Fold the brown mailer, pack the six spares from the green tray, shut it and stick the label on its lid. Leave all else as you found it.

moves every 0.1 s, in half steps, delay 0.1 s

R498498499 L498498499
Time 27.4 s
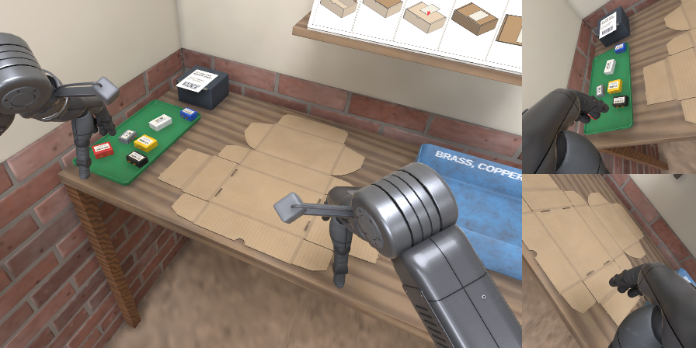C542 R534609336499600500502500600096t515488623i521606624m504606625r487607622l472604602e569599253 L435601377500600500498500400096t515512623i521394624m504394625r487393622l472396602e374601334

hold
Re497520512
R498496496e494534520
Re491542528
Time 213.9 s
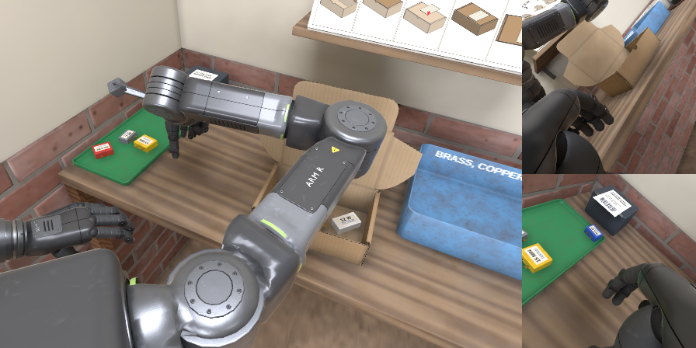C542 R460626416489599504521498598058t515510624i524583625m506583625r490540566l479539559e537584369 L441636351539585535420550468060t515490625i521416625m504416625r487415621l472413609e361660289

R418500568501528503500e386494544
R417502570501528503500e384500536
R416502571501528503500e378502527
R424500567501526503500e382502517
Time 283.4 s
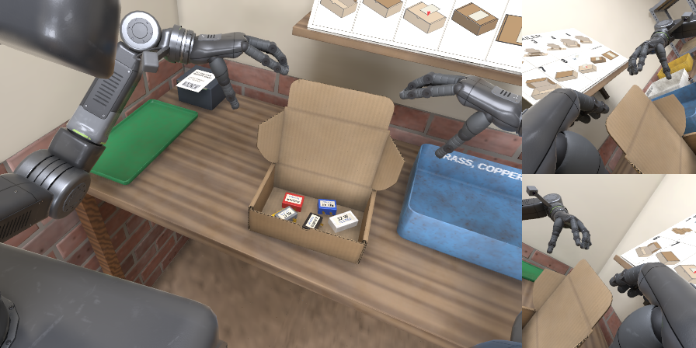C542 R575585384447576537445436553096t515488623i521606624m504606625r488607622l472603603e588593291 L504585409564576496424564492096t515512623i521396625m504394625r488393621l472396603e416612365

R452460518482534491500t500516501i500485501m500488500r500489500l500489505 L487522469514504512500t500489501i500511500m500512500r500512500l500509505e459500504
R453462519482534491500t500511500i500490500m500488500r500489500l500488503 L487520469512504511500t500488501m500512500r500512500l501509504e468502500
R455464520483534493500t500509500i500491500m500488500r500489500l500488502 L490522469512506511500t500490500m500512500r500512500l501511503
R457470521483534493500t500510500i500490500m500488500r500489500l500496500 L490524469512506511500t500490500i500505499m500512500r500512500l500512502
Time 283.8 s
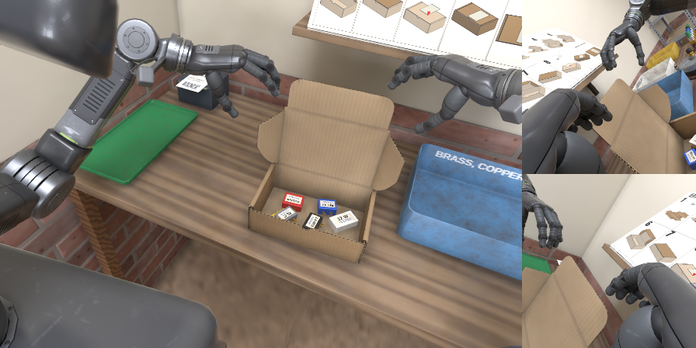C542 R567578389461584537457447573071t515505625i521589626m504592625r488593622l473587610e591588287 L501590403558581502419558500076t515499625i521409626m504408625r488408622l473408608e409613366

R455476520481534492500t500505500i500491500m500489500r500489500 L490524469514506512500t500490500i500511500m500512500r500512500l500512500
R453480519481534492500t500503500i500497500m500495500r500495500l500499499 L488522471514506512500t500491500i500512500m500512500r500512500
R452484521481536492500t500503500i500498500m500496500r500495500l500497500 L490522469514506512500t500491500i500512500m500512500r500512500l500507499
R455490520481534492500t500506499i500496499 L490522469512506511500t500491500i500512500m500511500r500511500
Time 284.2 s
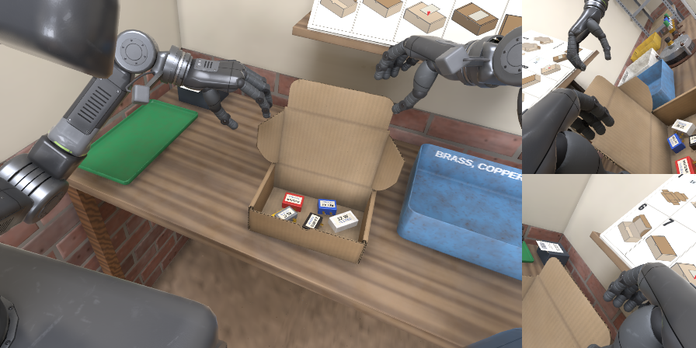C542 R559574393474591533474460588054t515512625i521581626m504581626r488582622l473583609e590582290 L500596397551586508414550509051t515488625i521420625m504423625r488423622l473422609e405615365

R455490520484534492500t499500500i500499500r500498500 L490522469512506511500t500491500i500511500m500505500r500505500l500506500
R457490521484534492500t500503500i500498500m500498500 L488522471513506513500t500490500i500505500m500504500r500503500l500505500
R454490522481534492500t500499500i500501500m500500499 L490522469513506513500t500495500i500504500
R456490523481534492500m500501500 L490522469514504512500t500499499i500501500m500501500l500502500
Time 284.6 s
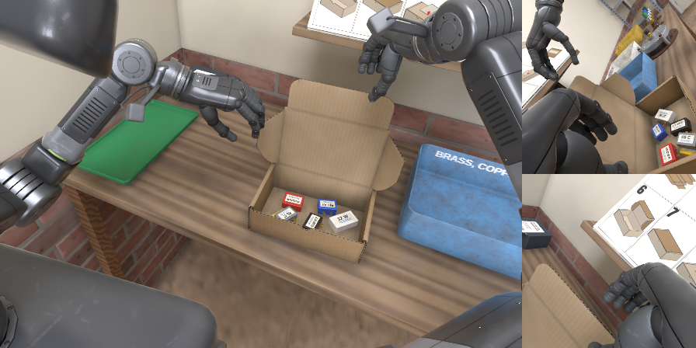C542 R550573398486596526495473596049t515515625i521578626m504579626r488580622l472582609e587575299 L497601391544589514411542517031t515477625i521431625m504431625r488431622l473429609e402616364

R456490523482534491500i500501500m500501500 L490524469512504511500t501495498i500505499m500502499
R457492521482534491500 L490524469512506511500t500498500i500501500m500501500
R458494520483532493500 L495528472514506512500
R462496518484528494500e452460550 L500534476516506516500
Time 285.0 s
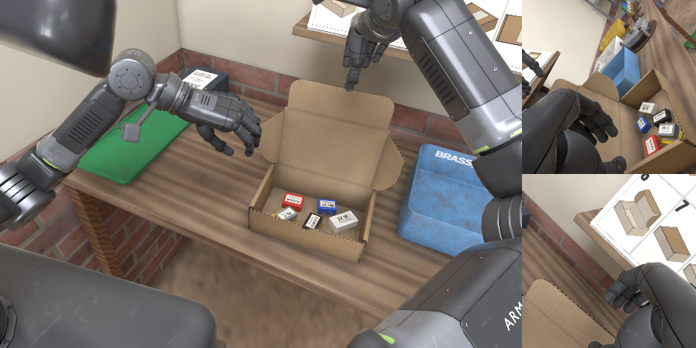C542 R542572402497599515517486597050t515515624i521579626m504580625r488580622l472582609e579568312 L496607386538590521409532524025t515473624i521434625m504433625r488432622l473430609e400618363

R471498514489522495500 L512542482519504518500m500499500
R479502510492516494500 L523552487521504519500
R488512504495510497500 L535564495523502520500
R493518500 L542570502524502521500
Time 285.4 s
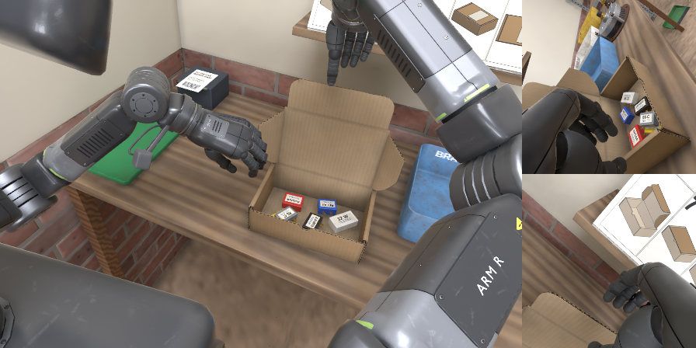C542 R537573405502600507531493595050t515515624i521579626m504580625r488580622l472582609e571562320 L498617383527591533406517530026t515474625i521433625m504432625r488432622l473430609e401618362

R497528498 L538572501521502519500
R498540496 L528570502517502514500
R496552495 L514568500510500507500
R496556495 L504558501
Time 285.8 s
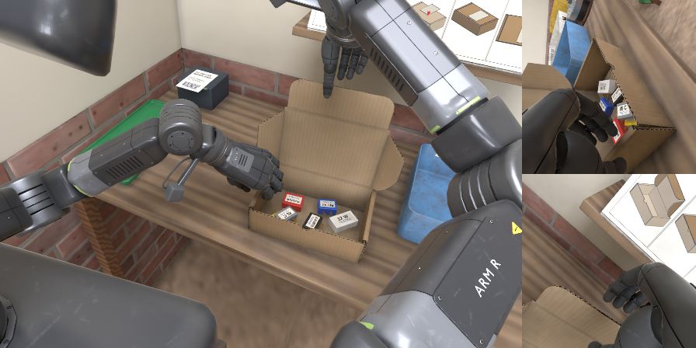C542 R537580405502600507532493594050t515515624i521579626m504580625r488580622l472582609e571565320 L505632384516588545405501532026t515474625i521433625m504432625r488432622l473430609e407620361

R498538496 L498536499502500501500
hold
hold
R498498496 Lt500496500i500503500m500503500r500503500l500503500
L498498499t500494500i500505500m500505500r500505500l500505500
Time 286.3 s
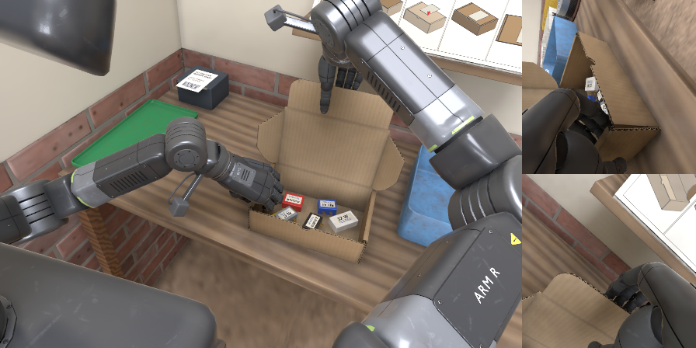C542 R537587405502600507532493594050t515515624i521579626m504580625r488580622l472582609e573569319 L506639384515588546405499532026t515474625i521433625m504432625r488432622l473430609e406623359

Lt500494500i500505500m500505500
Lt500494500i500506500m500505500r500505500l500505500
Lt500495500i500506500m500505500r500505500l500505500
Lt500495500i500506500m500505500r500505500l500505500
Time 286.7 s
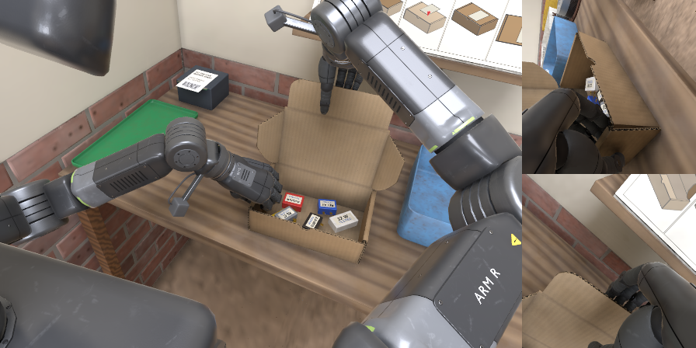C542 R537587404502600507532493594050t515515624i521579626m504580625r488580622l472582609e573569319 L506639384515588546405499532014t515468625i521439626m504438625r488437622l472435609e406623359

Lt500494500i500506500m500505500r500505500l500505500
Lt500499500i500501500m500505500r500505500l500505500
Lt501492497i500505498m500502499r500507500l500507500
Lt502479491i499512495m500504497r500503499
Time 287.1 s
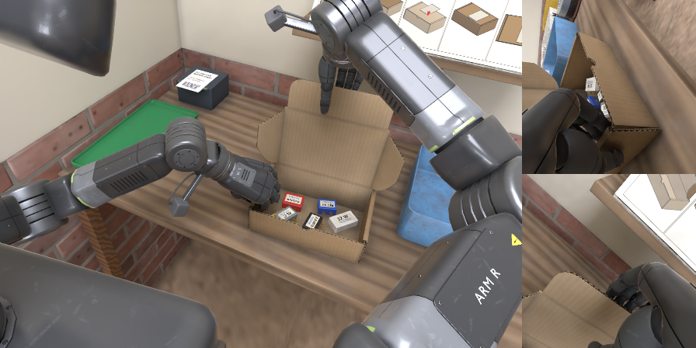C542 R537587404502600507532493594050t515515624i521579626m504580625r488580622l472582609e573569319 L506638384515588546405500532007t515465626i521443627m504443626r488443622l472442609e406623359

Lt504468485i499517493m500507496r500505498
Lt504465483i499518492m500508496r500506497
Lt504467484r501505498
Lr501506498
hold
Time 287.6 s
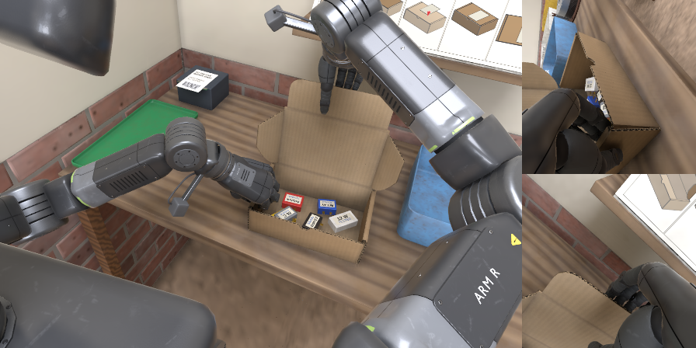C542 R537587404502600507532493594050t515515624i521579626m504580625r488580622l472582609e573569319 L506639384515588546405499533004t515463624i521444626m504443625r488444622l472447609e406623359

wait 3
R500498500 L498496499
hold
hold
R498498496
hold
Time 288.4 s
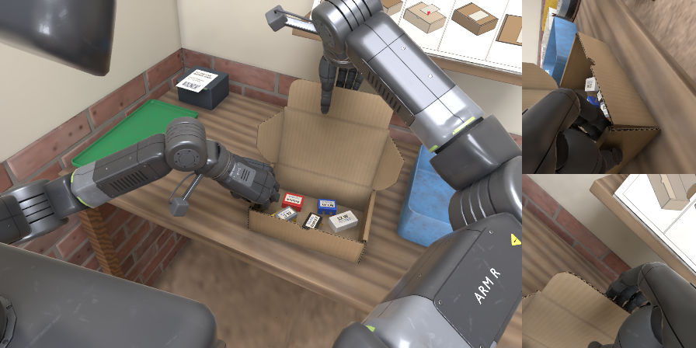C542 R537587405502600507532493594050t515515624i521579626m504580625r488580622l472582609e573569319 L506639384515588546405499533004t515463624i521444626m504443625r487444622l472447609e406623359

hold
R490500476501500498500
R482504452504500498500 L499500497
R480504441506500499500 L499500497r501507497
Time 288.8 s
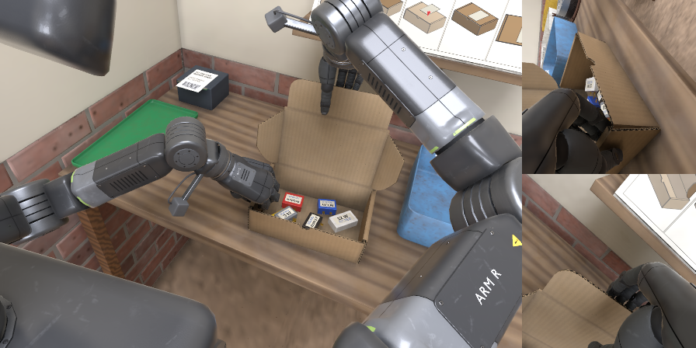C542 R536587403503600507532493594050t515515624i521579626m504580625r488580622l472582609e574570318 L506639385515588546405499533004t515463624i521444626m504443625r487444622l472447609e406623359

R478504439e522502474 L499500497
R478504439503500499500 L498502499
R479506442504500498500
R479508442507500497500 L498504499
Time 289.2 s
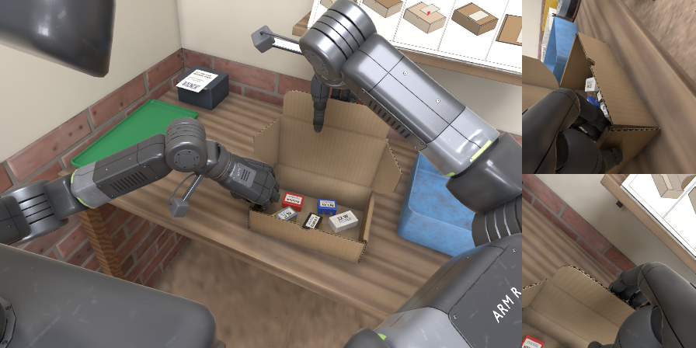C542 R532588391503599511532489594050t515515624i521580626m504580625r488580622l472582609e578571313 L506639384515587546405500533004t515463624i521444625m504444625r488444622l472447609e406624359

R480514443509500497500
R481524449516500494500
R484536456523500491500i500499499m500499500
R487544465529500488500
